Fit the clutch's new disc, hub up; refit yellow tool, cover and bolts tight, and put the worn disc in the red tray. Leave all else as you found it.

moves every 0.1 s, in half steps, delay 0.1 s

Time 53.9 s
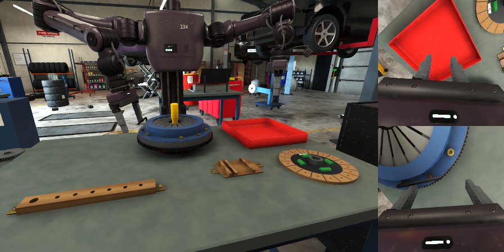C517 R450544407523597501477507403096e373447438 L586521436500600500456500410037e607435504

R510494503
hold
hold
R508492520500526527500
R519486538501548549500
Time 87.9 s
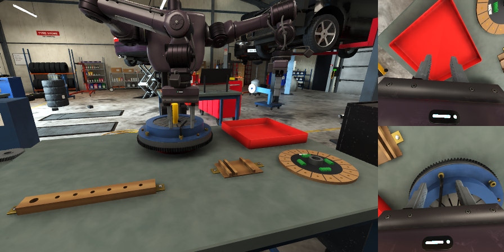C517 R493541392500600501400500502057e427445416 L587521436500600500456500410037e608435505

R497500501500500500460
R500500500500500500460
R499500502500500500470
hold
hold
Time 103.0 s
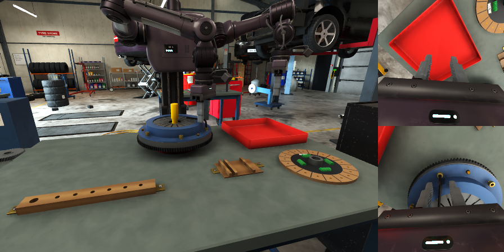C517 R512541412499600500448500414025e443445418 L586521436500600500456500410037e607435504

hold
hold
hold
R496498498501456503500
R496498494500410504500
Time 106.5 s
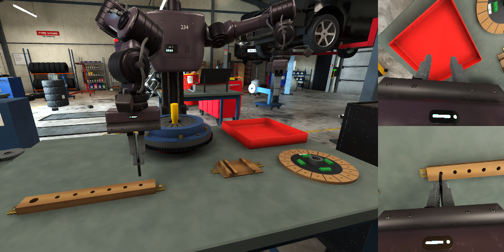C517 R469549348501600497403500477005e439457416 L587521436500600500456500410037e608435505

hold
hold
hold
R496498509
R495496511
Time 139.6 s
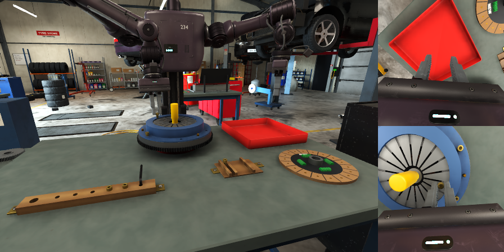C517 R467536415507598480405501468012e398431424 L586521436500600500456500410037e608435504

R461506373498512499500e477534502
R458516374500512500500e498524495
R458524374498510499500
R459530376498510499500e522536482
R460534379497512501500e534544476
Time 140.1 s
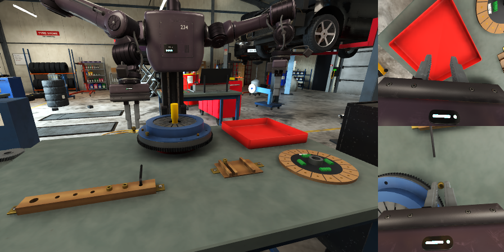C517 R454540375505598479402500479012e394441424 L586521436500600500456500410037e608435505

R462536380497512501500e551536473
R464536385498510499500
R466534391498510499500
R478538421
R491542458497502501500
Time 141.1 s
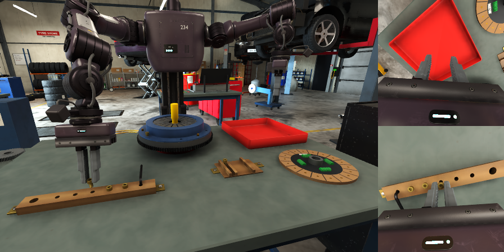C517 R443556340502597477401500490012e411454417 L586521436500600500456500410037e608435505

hold
R501500503
hold
hold
hold
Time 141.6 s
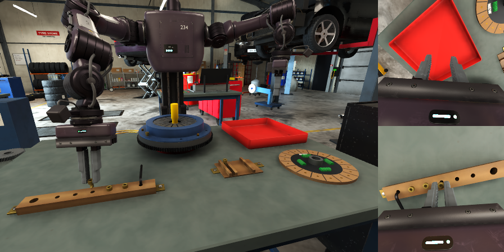C517 R443556340502597477401500490012e412455417 L586521436500600500456500410037e608435505

R496508503
R496518503
R498520504
R499516502
R499514502
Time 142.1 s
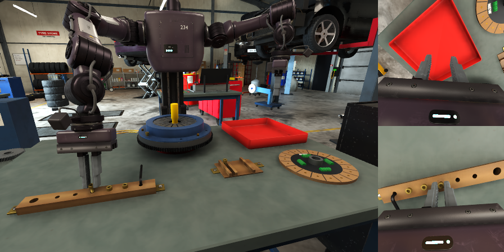C517 R443560339502597477401500490012e413457417 L586521436500600500456500410037e608435505

R498512504
hold
R498500504
hold
hold
R498500504500500500512
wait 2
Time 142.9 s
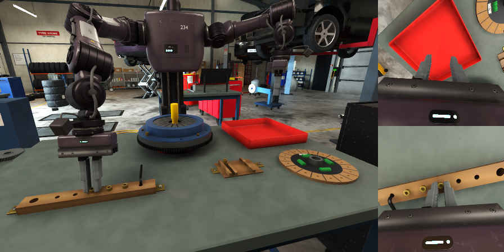C517 R443562340502597477401500490012e414458417 L586521436500600500456500410037e608435505

hold
hold
hold
R501488503
R501468503
R499458520500496500500
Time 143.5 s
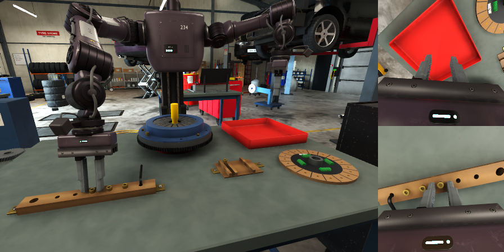C517 R443561340502597477401500490024e413458417 L586521436500600500456500410037e608435505

R504464553503484499500
R509466588503474499500
R511460616502464501500e414468532
R516456629502458501500
R517456632500458500500
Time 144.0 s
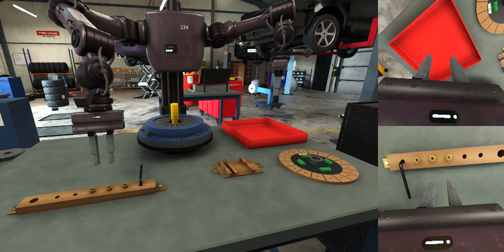C517 R445551357506598479404500471024e396448422 L586521436500600500456500410037e608436505

R519456631501458498500
R518458633501456498500
R517460632500456500500e456482537
R518464635500456500500
R519474637501456498500
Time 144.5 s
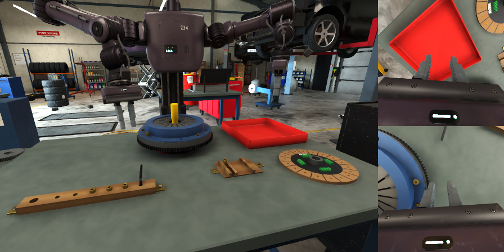C517 R450539393514597482424500435024e378442434 L586521436500600500456500410037e608435505

R518490639503456499500
R514498620502462501500
R510500582500474500500e499498502
R505512545502484501500e503504495
R500536518e504524491
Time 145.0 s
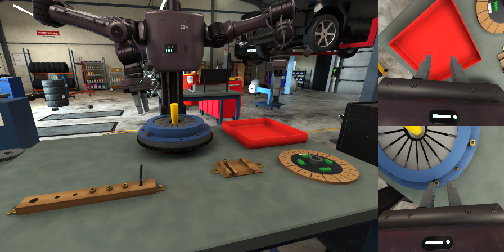C517 R455535426520597488452499413024e372443440 L586521436500600500456500410037e608435504

R497538505e503528493
R497518501
hold
hold
hold
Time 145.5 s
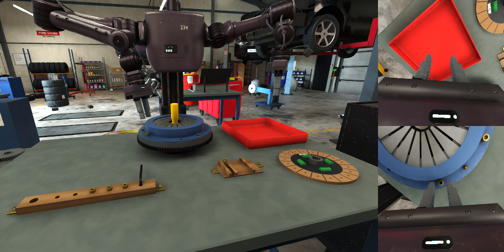C517 R455542428520598490454500411024e372447439 L586521436500600500456500410037e608435504

R501518503
R499534502
R497530501498500499500
R499518502
R498508504
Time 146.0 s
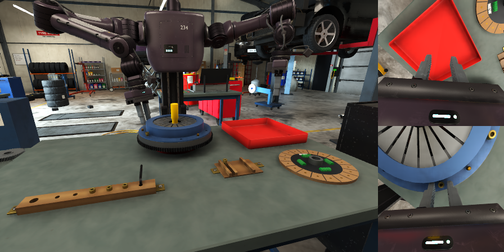C517 R455547428520597490454500411024e373449438 L586521436500600500456500410037e608435504

hold
hold
R499500502500500500476
hold
hold
hold
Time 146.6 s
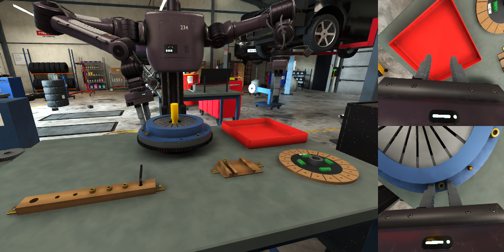C517 R455548428520597489454500411020e373450437 L586521436500600500456500410037e608435504

hold
hold
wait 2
R499498502500458500500
R499498502500422500500
R499496502501444498500
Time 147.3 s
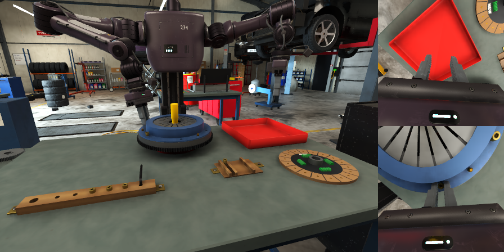C517 R455548428521597492466500406012e373450438 L586521436500600500456500410037e608436505

R499492502e500506500
R499480502500498500500e499502502
R498468504
R499450502
R497442496
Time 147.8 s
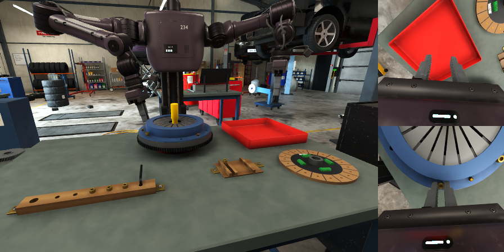C517 R455544428523597498490500400012e371449440 L586521436500600500456500410037e608435504

R491462473500508500500
R482486445500520500500
R471500413502532501500
R463506387501540503500
R459514376499542502500e518496480
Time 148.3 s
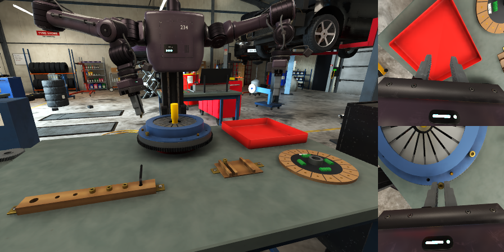C517 R451536416522597495476501403012e369447442 L586521436500600500456500410037e608435504

R458520378499542502500
R458522380499544502500
R459524381499544502500
R461524377499542502500
R460524379499542502500
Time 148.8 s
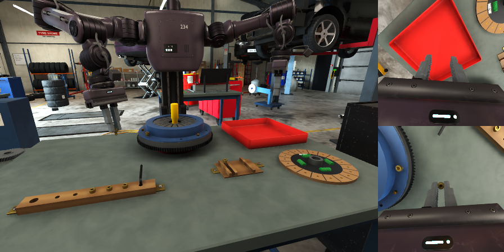C517 R439542378516598488436501423012e378448433 L586521436500600500456500410037e608435504

R460524379497544501500e559512455
R460524379496544500500e571518454
R462520389496540500500e573526455
R466520400496536500500e582530457
R473526423496528500500
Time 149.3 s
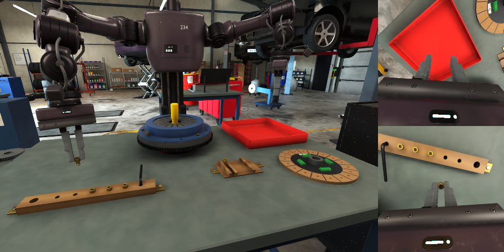C517 R429548348511598482413501451012e392452424 L586521436500600500456500410037e608435505

R485536453497516501500
R493532481498508499500
R497516496
hold
hold
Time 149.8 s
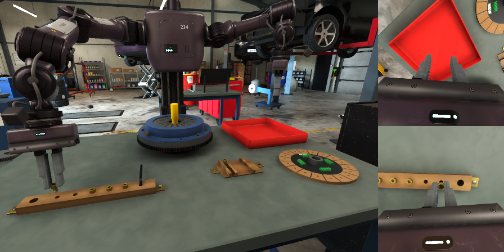C517 R425556335508597479406501465012e404459419 L586521436500600500456500410037e608435505

hold
hold
R501510503
R501520503
R500520504
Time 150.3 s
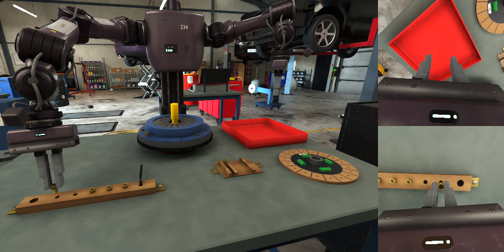C517 R426558335508597479406501465012e406461419 L586521436500600500456500410037e608435505

R498514504
R498514504
R498512504
hold
R500500504
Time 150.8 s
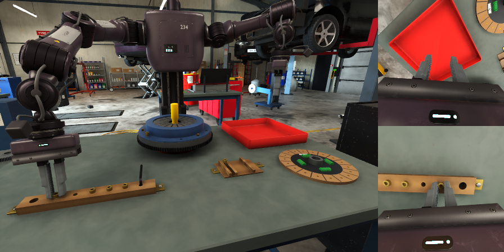C517 R425562335508597479406501465012e407463418 L586521436500600500456500410037e608435505

hold
hold
R500500504500500500512
hold
hold
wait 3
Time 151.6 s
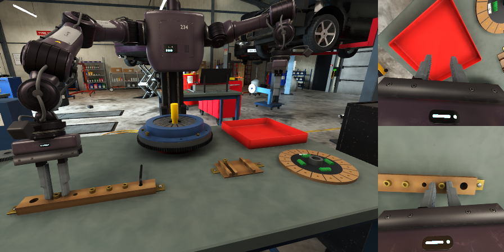C517 R426562335508597479406500465023e407463418 L586521436500600500456500410037e608435505

R496490503
R496468503
R507458519502510501500
R523464549504528500500
R543470578505546498500
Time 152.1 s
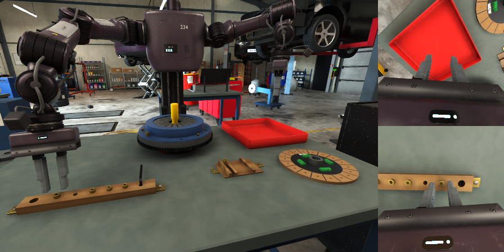C517 R427556338507598480404500471024e401458420 L586521436500600500456500410037e608435505

R556466600504560500500
R565460611506568501500
R566460613506570501500
R566462613504572502500
R566462616501572503500e527486486
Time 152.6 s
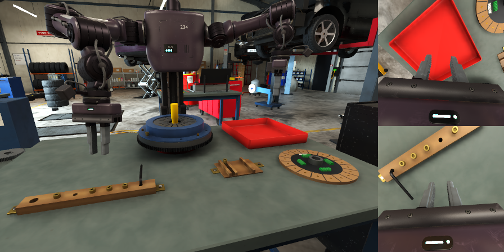C517 R441547363497598482403501524024e393456423 L586521436500600500456500410037e608435505

R568462617498572504500e548460479 Le499502493
R566462616498572504500e562440477
R556468600498562504500e572440479
R535478570498542504500e557456487
R519500540499524502500e537476493
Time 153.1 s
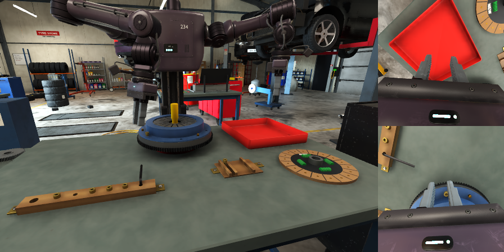C517 R459537392484598486437501578024e404445419 L586521436500600500456500410037e608435505

R506530516e529492494
R498538504e522500495 Le498494495
R497520501
hold
hold
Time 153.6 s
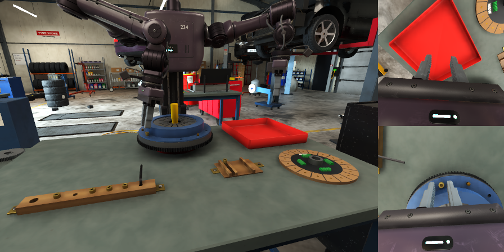C517 R462542397481597488446500584024e410442418 L586521436500600500456500410037e608435505

hold
hold
hold
R496498500
R496498500
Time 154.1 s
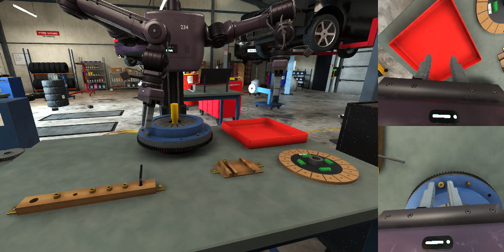C517 R462542397481597488446500584024e410442418 L586521436500600500456500410037e608435505

hold
hold
R499518502e517498497
R499534502e524496496
R499530502500500500500
R497518501
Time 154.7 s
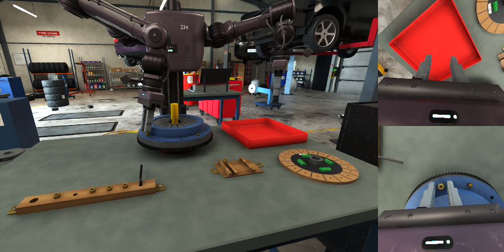C517 R462545397481597488446500584024e412441418 L586521436500600500456500410037e608435505

R497508501
hold
hold
R498500504500500500476
hold
hold
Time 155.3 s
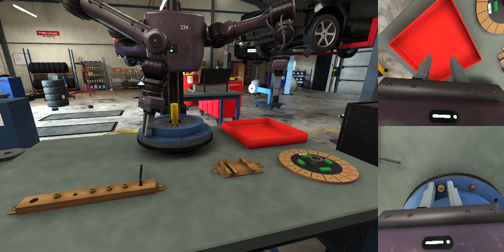C517 R462548397481597488446500584023e413442417 L586521436500600500456500410037e608435505

hold
hold
R497498501
hold
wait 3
R500498500500458500500
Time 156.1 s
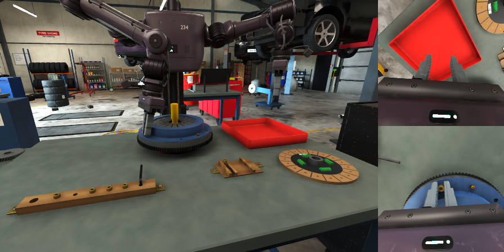C517 R462548397481597488446500584012e413442417 L586521436500600500456500410037e608435505

R500498500500422500500
R500496500499444497500
R497492501
R497482501500498500500
R499468502e503478504
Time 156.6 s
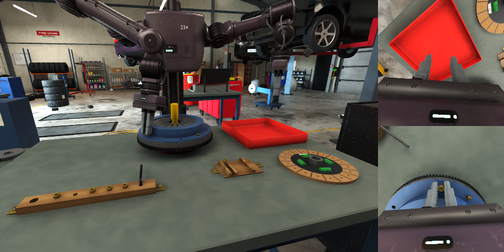C517 R462547397487597482419501558012e409440419 L586521436500600500456500410037e608435505

R499450502
R496442498
R484468477500494500500
R472500451500488500500
R459520418500482500500
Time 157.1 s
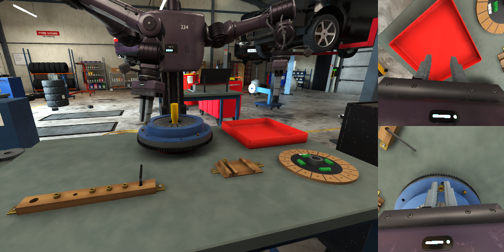C517 R460537393488597481417500555012e405434421 L587521436500600500456500410037e608435505

R449526394500478500500e480528499
R444526385501476498500e479546497
R443528387500474500500e489548495
R443528387498474499500e511538490
R445526387498476499500e531528486
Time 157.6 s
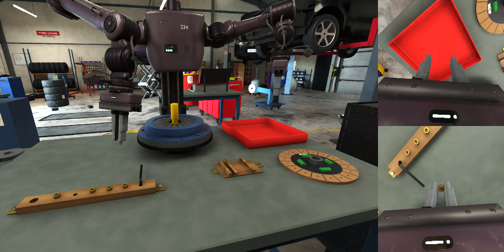C517 R446545363492598481407499536012e402444420 L586521436500600500456500410037e608435505

R449524389497476501500e541534484
R453526395496476500500e552550483
R465534425498482499500e552562485
R481540462498490499500e540556495
R493528488e526540497
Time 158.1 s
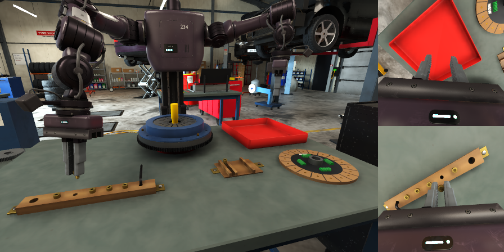C517 R435552338496598479402500518012e411453417 L586521436500600500456500410037e608435505

R498508499e516520499
Re513508500
hold
hold
hold
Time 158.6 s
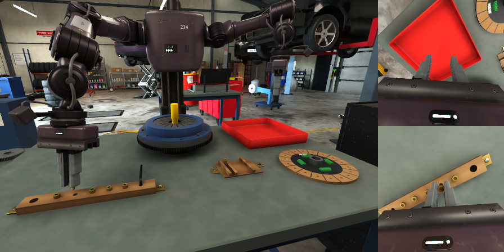C517 R434556336497597478401500516012e413457417 L586521436500600500456500410037e608435505

hold
R499500506
hold
hold
hold
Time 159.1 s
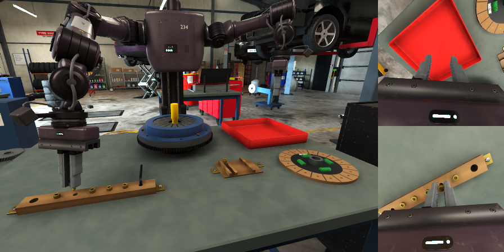C517 R434556336497597478401500516012e413457417 L586521436500600500456500410037e608435505

R498508504
R498518504
R498518504
R498514504
R498514504
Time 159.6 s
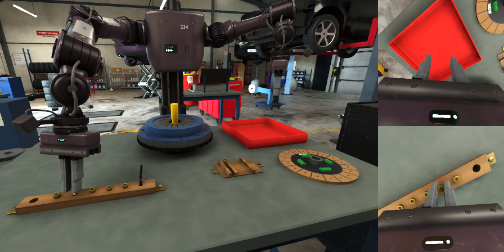C517 R434560336497598478401500516012e414459417 L586521436500600500456500410037e608435505

R498512504
R498506504
hold
hold
R498500504500500500512
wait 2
